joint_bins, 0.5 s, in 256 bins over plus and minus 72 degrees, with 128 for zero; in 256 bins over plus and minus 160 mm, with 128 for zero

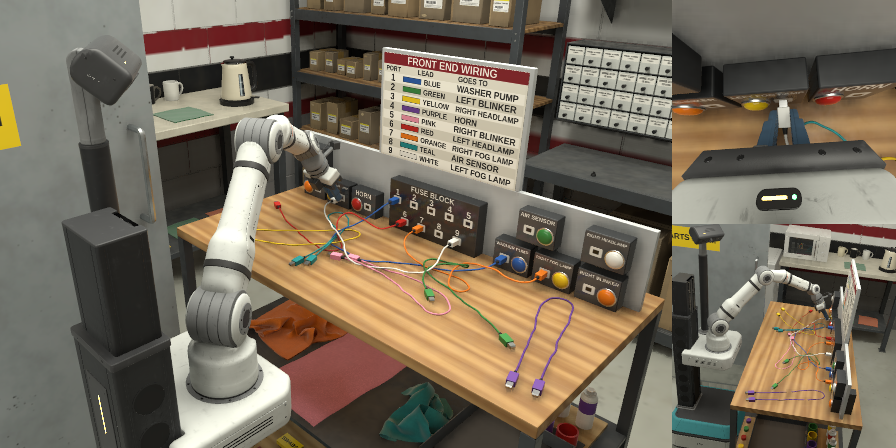R joints -31 38 76 -26 39 48, 720 329 48, 55 1 -84, 1 -100 -1, 17. Torso joints 362. Base. Camera -522 -926 748, 64 65 -41, 71 -70 0

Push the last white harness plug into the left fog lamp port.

129 131 122 130 130 125 0 128 128 128 128
